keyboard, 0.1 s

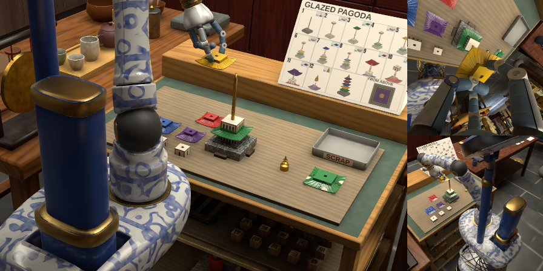R 51 676 1646, 40 89 -23, 77 -46 -44, 37, tips 0 16 116, 30 13 149, -29 12 149. Base. Camera 1777, 2 50 87, 100 -4 0

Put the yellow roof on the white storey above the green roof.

> d15 f3 s8 x15
